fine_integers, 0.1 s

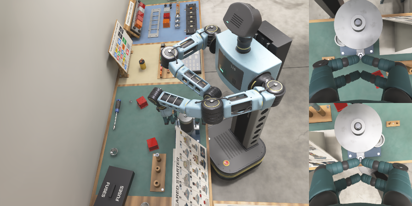R 328 46 954, 26 -17 -95, -55 -83 0, 2, tips 19 -9 109, 19 9 109, -19 7 108, -19 -7 108. L 447 -25 953, -26 17 -95, 56 83 -1, 2, tips 19 9 109, 19 -9 109, -19 -7 108, -19 7 108. Base. Camera 696 677 2124, -14 -59 -80, -89 42 -16
32778,4599,95427,28885,-8665,4566,208,1860,-905,10903,1857,924,10897,-1857,744,10820,-1857,-698,10849,44698,-2508,95314,-8286,-27165,-1208,238,1860,918,10908,1857,-941,10926,-1857,-725,10799,-1857,729,10796,0,0,0

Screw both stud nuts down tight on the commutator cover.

32432,4178,95379,30204,-4619,4761,804,1859,-1209,10920,1857,1230,10921,-1857,907,10785,-1857,-861,10814,45038,-2081,95299,-4478,-27970,-605,809,1859,1192,10907,1857,-1253,10926,-1857,-1025,10799,-1857,1029,10796,7,0,2
